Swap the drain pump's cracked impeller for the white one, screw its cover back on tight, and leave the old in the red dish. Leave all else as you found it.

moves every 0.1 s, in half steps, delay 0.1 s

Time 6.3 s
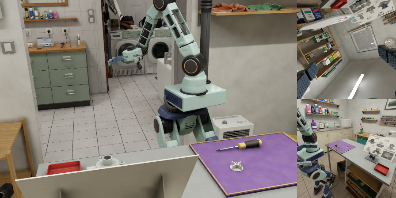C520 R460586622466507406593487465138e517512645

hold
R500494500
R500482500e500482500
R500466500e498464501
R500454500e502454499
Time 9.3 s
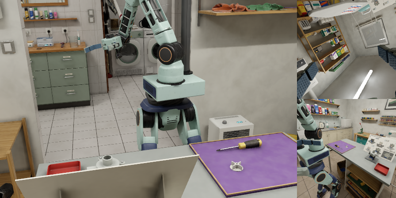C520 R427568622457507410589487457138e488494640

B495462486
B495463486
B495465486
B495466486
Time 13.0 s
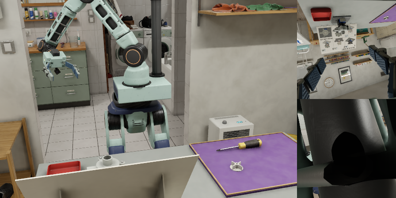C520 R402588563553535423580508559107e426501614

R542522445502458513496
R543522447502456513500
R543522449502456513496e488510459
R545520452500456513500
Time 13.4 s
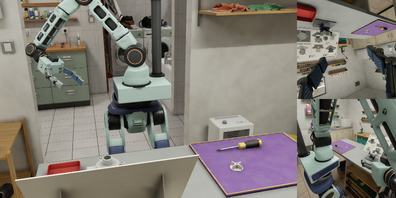C520 R411593551572542444556513582099e422503604

R546520454498456514496
R550522452497454513500
R548520453497454513496
R549520455496454513500
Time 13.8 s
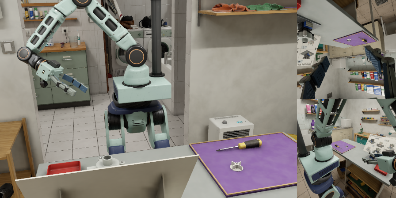C520 R421597540582549471523518596090e421505594

R552520456494454514496
R552520458493454513500
R554520457493452513495
R556520456492450511500
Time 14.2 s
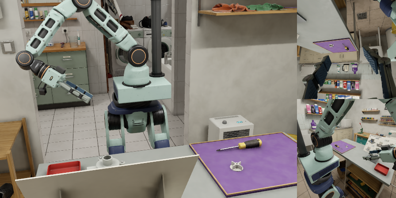C520 R432602531582557499486522597082e422508581

R559520457492450511496
R561520457490450512500e521514444
R561518457489452510495
R566518457489450510500
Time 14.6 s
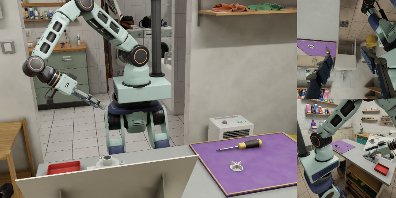C520 R445606521572564526449524582073e426511567

R570520457487448509497
R575520457486448507500
R577518458486446507500
R585518459486446507500
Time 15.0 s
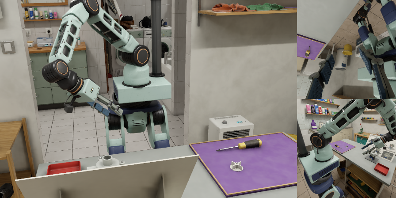C520 R460611511554571545420526554065e434515553

R590518461485446505500
R595518463484444504500
R601518464484444504497
R604518471483446502500e571516459
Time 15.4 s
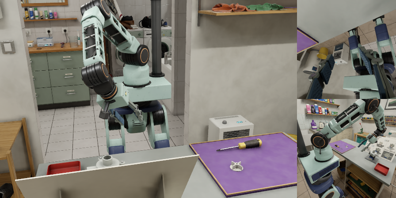C520 R480615502529578555404526512065e448519540

R609518476483446502500e574516465
R608516479482446500500e578516469
R611516484484448499500e581516474
R608514492486452498500
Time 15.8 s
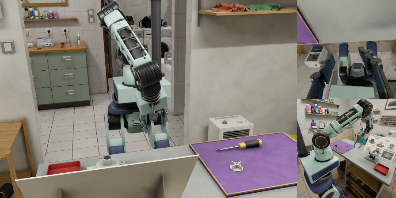C520 R503618496504585552408524469062e465523532

R611514497486452498500
R614514503487452497500
R614514507487454496500
R612514513487456496500
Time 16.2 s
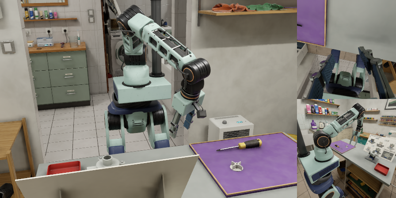C520 R528622495487590542426520435062e484527528

R610514518487458496500e574514505
R611514524488458495500e571516507
R608514528488458495500e572516513
R607510533488460495500
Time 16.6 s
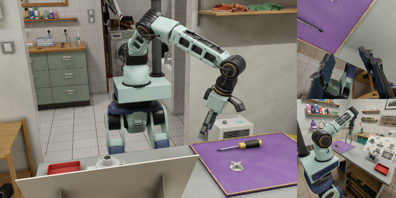C520 R552625499478593528452515413062e501530529

R606512540490460494500
R603512544490462494500
R603512548490462494500
R600510555492462493500
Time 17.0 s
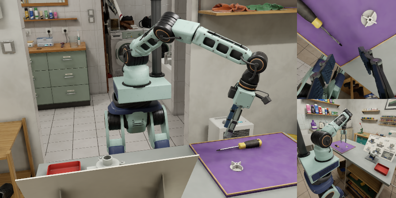C520 R575627507475596513481509402062e518534534

R596510556492464493500e557514532
R587508552492468493500e551514530
R574508548493472495500e544512529
R551506534495480496500
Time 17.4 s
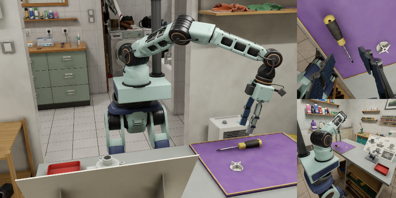C520 R596629519477597501509503400062e531537541

R531504520498488496500
R513502507
R504500503
hold
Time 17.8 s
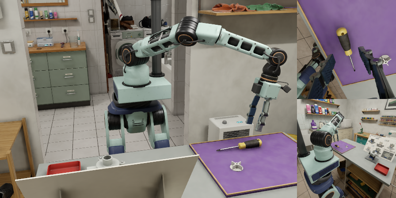C520 R604630524479598496519500402062e536539544

hold
R500512500
R498526501500498500500
R496550502
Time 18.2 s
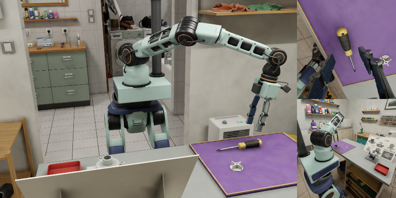C520 R604631524479598496519500402062e536539544

R496570500499498498500
R496576500499498498500
R495568498500498500492
R496550500
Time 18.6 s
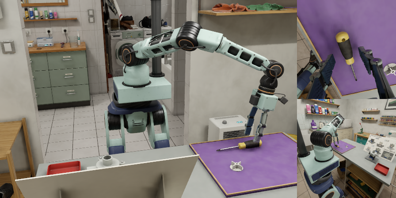C520 R603645524480598496521500402062e538544542

R497530499
R498512501
R498504501
hold
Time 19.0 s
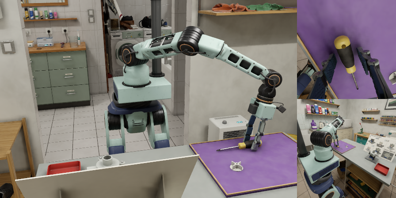C520 R603652524479598496521500402054e539548542

R499500498500500500460
R500500500500500500460
R500500500500500500460
R500500500500500500460
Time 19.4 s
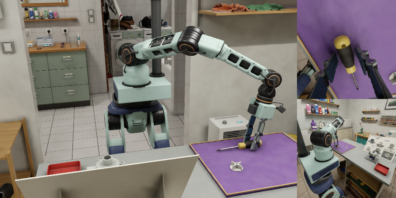C520 R603653524479598496521500402043e539548542

R500500500500500500467
hold
hold
hold
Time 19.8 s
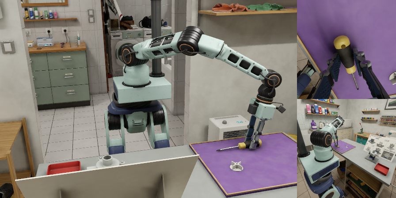C520 R603653524480598496521500402032e539548542

R500488500
R499472498497502499500
R495450496493512499500e487468502
R490430494488524499500e483454506
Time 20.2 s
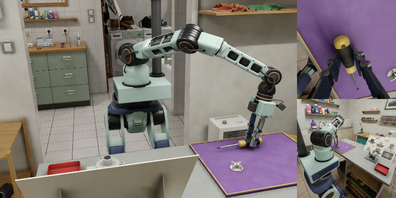C520 R602649523480598495519498402032e538546542

R480416488479538497500
R469412480468550498500
R458422474463554498500
R452436468462552497500
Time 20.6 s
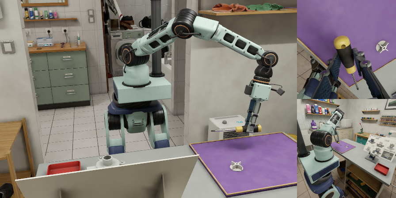C520 R597631520479596482488479403032e533531546

R446448465461548495500
R441452463460548496500
R440458461459548494500e486460530
R440464461459546494500
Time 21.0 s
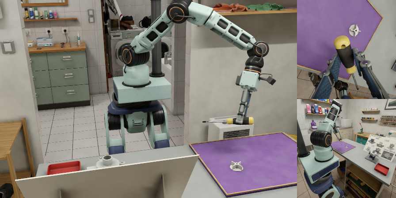C520 R585619512473589463453454424032e529517554

R437468460459544494500
R434470459458544492500
R434476459457542490500
R432480458457540490500
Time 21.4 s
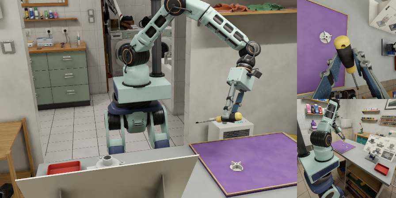C520 R571612503463577448430440462032e527511560

R433482458455538491500
R432484458455538491500
R432486458455536491500e510508497
R432490458454534490500
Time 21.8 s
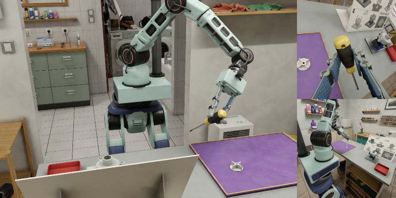C520 R555609494451560437421439504032e528509563

R432494458454532490500
R434496459453530491500
R432498458453528491500
R432500458451526491500
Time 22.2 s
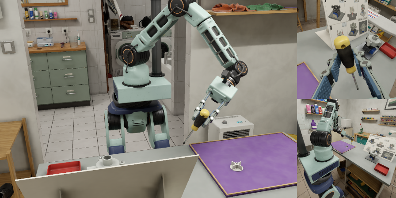C520 R540607485439541432422454543032e531513562

R433504460452524493500
R434510459452522493500
R432518458452520493500
R430524459453518495500e518566461
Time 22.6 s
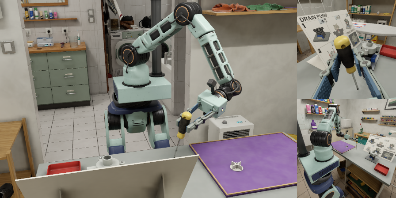C520 R525609476428519433431479569032e537522557

R439536464462512497500
R449546470474508498500
R469540482487502497500
R484526490
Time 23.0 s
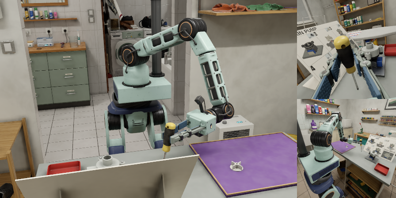C520 R513617469422504437437500578032e541537549

R493512499500500500500
R498504501
hold
hold
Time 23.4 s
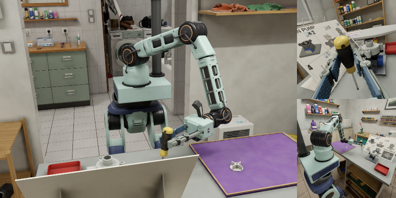C520 R512620468423504437437500578032e541541548

R500500500
R500502500
R500504500
R500506500
R500508500
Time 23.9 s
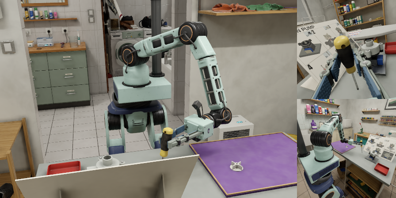C520 R512620468422504437437500578032e541541548

R500510500
R500510500
R500510500
R500510500
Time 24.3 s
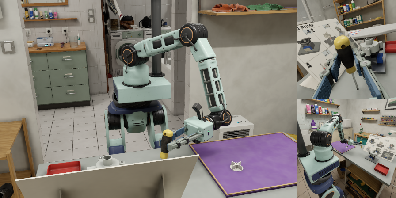C520 R512622468422504437437500578032e542543547

R500510500
R500500500
hold
hold
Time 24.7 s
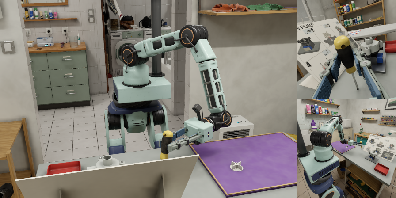C520 R512623468423503437437500578032e542544547

hold
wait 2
R504502503504500495500
R507504505507500492500
R513506512512500485500
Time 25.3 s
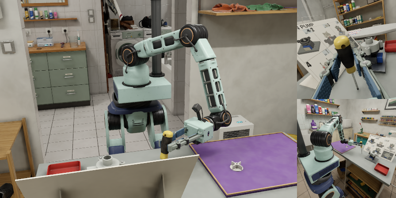C520 R512623468423505437437500578032e542543547

R517508516519500479500
R520508517523500475500
R520508517523500475500
R517508516521502476500
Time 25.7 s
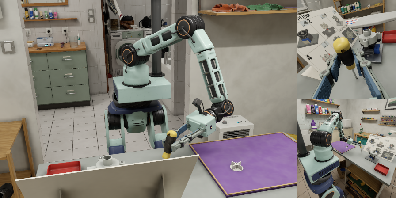C520 R515624471425522438436500577032e538533548

R519510515521502476500
R521512514522500473500
R521512514521498471500
R516512514520500474500
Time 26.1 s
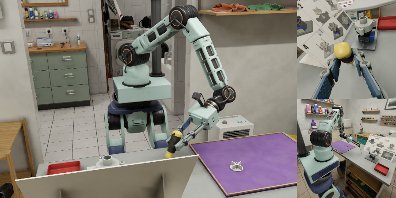C520 R519625475430543444437499578031e531524549

R517512511520500474500
R515512512520500474500
R514510511519500477500
R511508508515500481500
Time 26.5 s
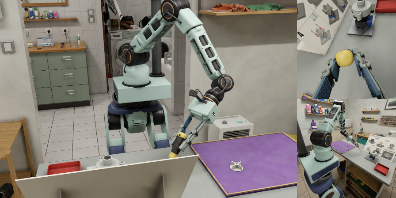C520 R523627478440563451437500578031e522516549

R509506504511500486500
hold
hold
hold
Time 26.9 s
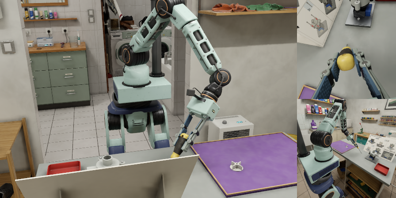C520 R524628479446572456437500578031e518514549

R500502500504500495500
R500502500505500493500
R497500499507500492500
R499500498507500492500
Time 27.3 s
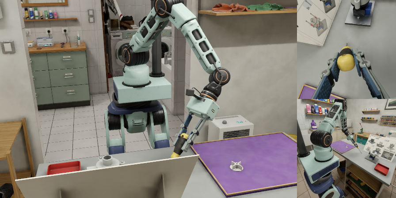C520 R524628479448574457437500578031e517513549

R500502500507500492500
R500502500507500492500
hold
hold
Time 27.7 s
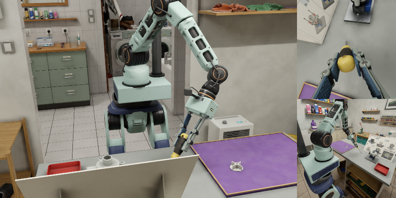C520 R524628479451578460437500577031e514512549

R498492501500504496500
R497478499498512492500
R494452496495522485500e469476509
R491432496494532479500
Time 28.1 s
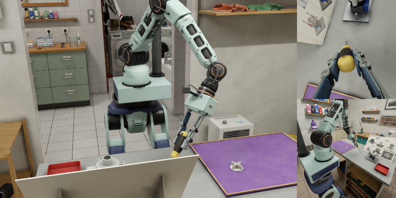C520 R524625479453580462442504581031e512510549

R481414494494544474500
R476400492492554471500
R464398487491558469500
R451402482491560469500
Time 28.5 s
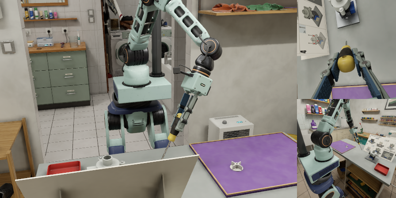C520 R520606477459587473475518595031e502502555

R437410478494562470500
R429420476494562471500
R420434471495562473500
R412442468495562473500
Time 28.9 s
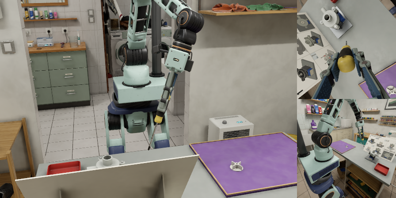C520 R506587473471594485526523594031e492496560

R406454465498564474500e452506482
R402466462499564476500
R397484461502564477500
R401498465502562477500
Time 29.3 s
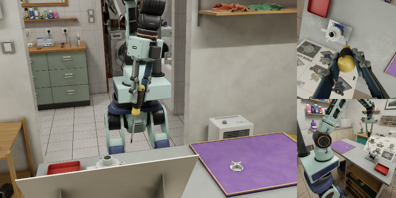C520 R485577465485599495571514569031e482497556

R415512469502556481500
R434522475502546486500
R461526484500532491500
R481522494500520496500
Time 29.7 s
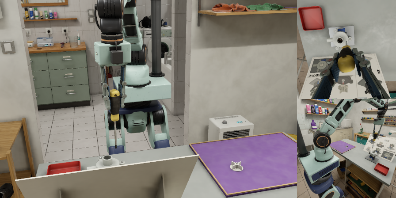C520 R468581459499600500593501537031e474504547

R493512499
R498502501500502500500
hold
hold
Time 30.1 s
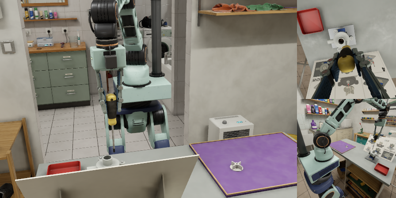C520 R466583459500600500595500531031e472505546

R507506501
R517512503
R527520504
R530526505
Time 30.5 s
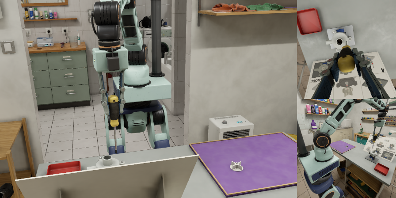C520 R469585459500600500595500531031e473505546

R521528505
R510522502
hold
R500502500
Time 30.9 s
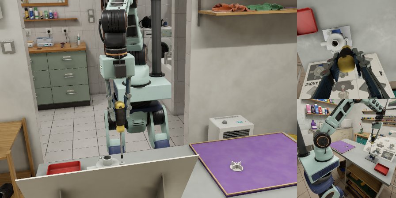C520 R473590460500600500595500531031e475505546

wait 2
R500500500
R500504500
R500506500
R500506500
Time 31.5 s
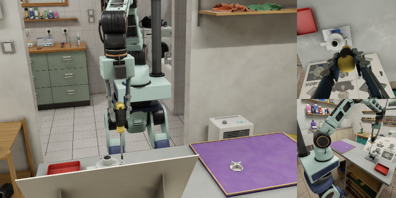C520 R472591460500600500595500531031e475505546

R501506502
R501508502
R500508500
R499506498
